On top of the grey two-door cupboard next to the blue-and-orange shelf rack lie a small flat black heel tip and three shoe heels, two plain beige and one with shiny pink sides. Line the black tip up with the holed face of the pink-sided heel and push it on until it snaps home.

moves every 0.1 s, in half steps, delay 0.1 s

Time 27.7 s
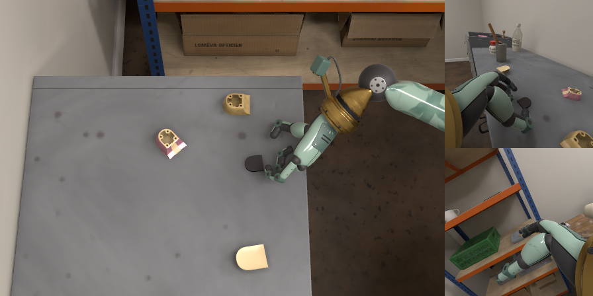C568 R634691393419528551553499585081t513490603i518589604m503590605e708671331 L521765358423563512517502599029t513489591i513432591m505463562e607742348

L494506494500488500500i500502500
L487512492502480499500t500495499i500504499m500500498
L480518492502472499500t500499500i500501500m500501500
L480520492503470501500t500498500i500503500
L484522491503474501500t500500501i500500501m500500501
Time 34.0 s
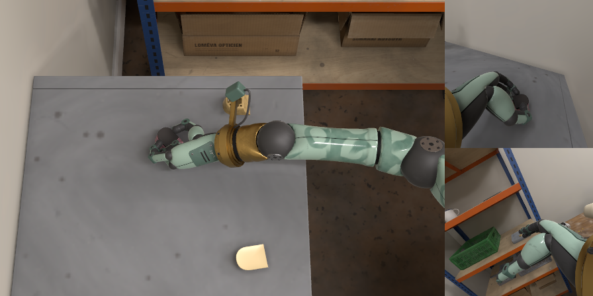C568 R635691393419528551553499585081t513490603i518589604m503590605e708671330 L481767366449561561575497566012t515479591i514444592m505463556e576738343

Lt500501500i500499500m500500499
Lt499503500i499498500
Lt499504500i499496500
hold
Lt500501500i500497500m500500503
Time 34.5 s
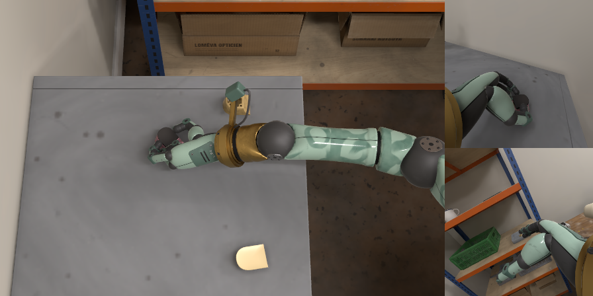C568 R635691393419528551553499585081t513490603i518589604m503590605e708671330 L481767366449561561575497566016t514481591i514442592m505463555e576738343

Lm500500505
Lm500500505
L504496494m500500504
L505494496497500499500
L502492499488500491500
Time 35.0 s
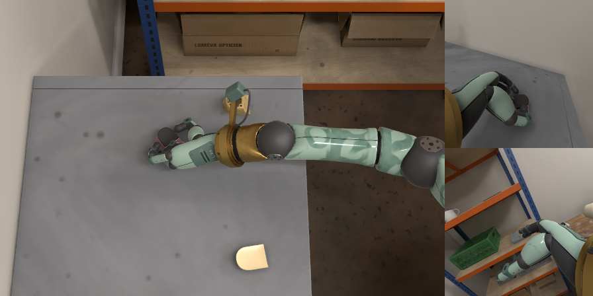C568 R635691393419528551553499585081t513490603i518589604m503590605e708671330 L481767366449561560575498566018t514482591i514439592m505463561e576738343

L501490502478500487500m500500501
L501490497484500491500
hold
hold
hold
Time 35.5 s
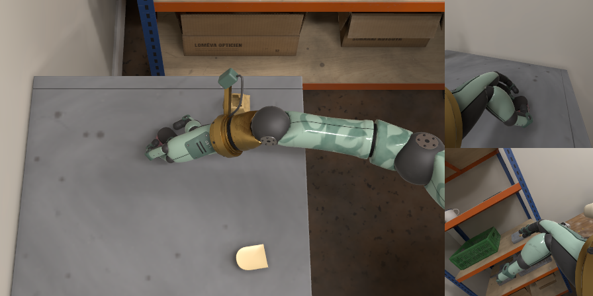C568 R634691393419528551553499585081t513490603i518589604m503590605e708671330 L480766367453571553575500566018t514482591i514439592m505463562e573734343

hold
hold
L505498496
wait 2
Lt500496500i500505500
Lt500495500
Li500505500
Lt500497500i501505500
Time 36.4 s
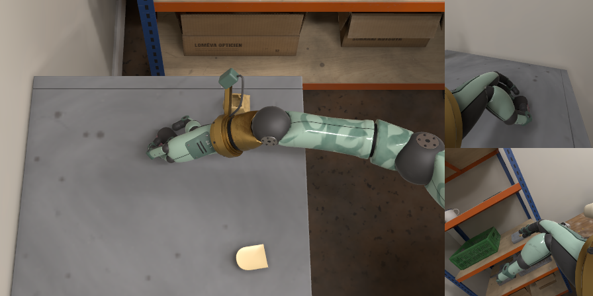C568 R635691393419528551553499585081t513490603i518589604m503590605e708671330 L481766367453571553575500566012t514478591i514444592m505463562e573734343

Li501505500
Lt500498500i501505500
Lt500498500i500505500
Lt500497500i500505500
Lt500497500i500505500
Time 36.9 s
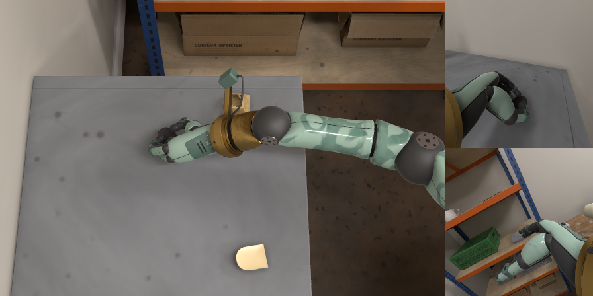C568 R635691393419528551553499585081t513490603i518589604m503590605e708671330 L481766367453571553575500566005t514475591i515451592m505463562e573734343

Lt501496500i501506500
Li501506499
Lt500496500
Lt500496500
Lt500496500
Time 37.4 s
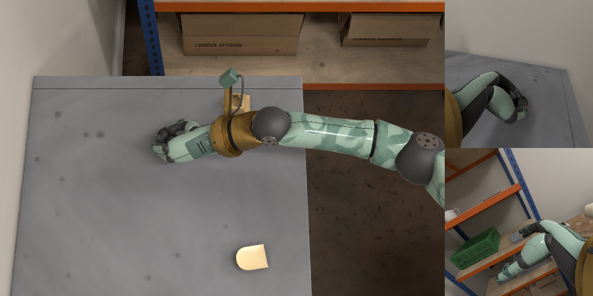C568 R635691393419528551553499585081t513490603i518589604m503590605e708671330 L481766367453571553575500566000t515470591i516457592m505463562e573734343

Lt500495500
L505502496t500495500
L504508494t500499499
L502520495t500498498i500503498m500500499
L503534497t501491494i502509494m500500498
L503548497t501484489i503515489m500500497
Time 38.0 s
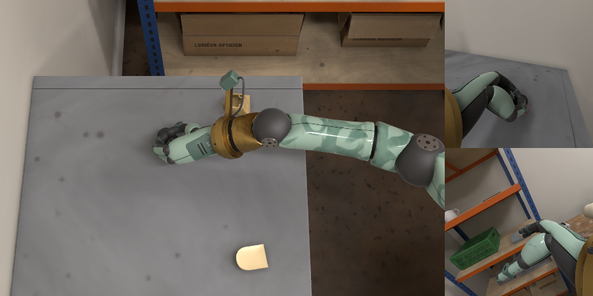C568 R635691393419527551553499585081t513490603i518589604m503590605e708671331 L481767366453570553575500566000t516467590i516458591m505463562e572735343

L500560500t501480486i504518487m500500497
L496562506m500500497
L484514508499500496500t501480488i504517488m500500497
L480512509499500496500
Lm500500497
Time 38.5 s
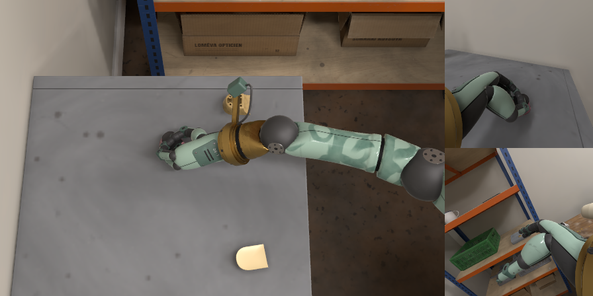C568 R636691392419527551553499585081t513490603i518589604m503590605e705672332 L481767365451569553575501567000t518466589i517459590m505463557e570736340

L501516504i504517486
Lm500500498
R503498497 L505514502t501481486i504517486m500500498
L503512503i504516486m500499498
L501510502t501482486
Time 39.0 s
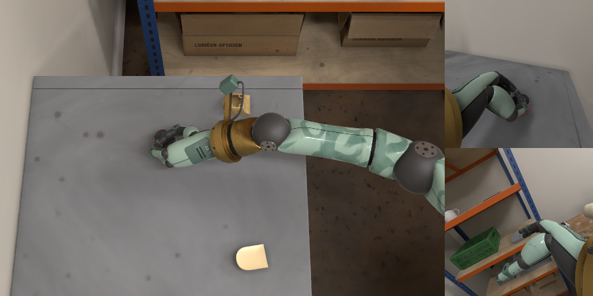C568 R635691393418527551553499585081t513490603i518589604m503590605e707672331 L480767365451569553575502567000t518466589i517459590m505463554e571736341

L501508502i504515486
L500506500t501483486
L500504500t501484486i504514486
R499500496 L501502497i504514487
L501500497t501485487i504513487
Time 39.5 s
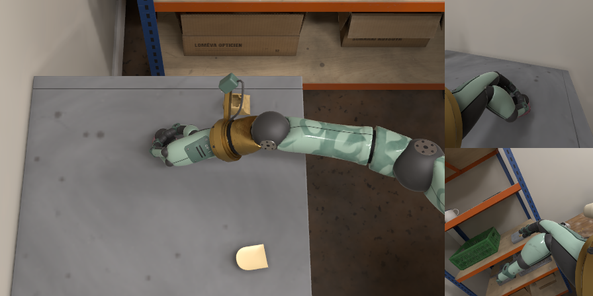C568 R635691393419528551553499585081t513490603i518589604m503590605e707671331 L480767366451569553575501566000t518466589i517459589m505462553e572736342

L503498497t501486488i504512489
L503492497t499495495i501502496m500500502
L505488496t497511501i498484502m500501503
L506486494t496524502i497473503m500501508
L506486494t496524503i497474504m500500505
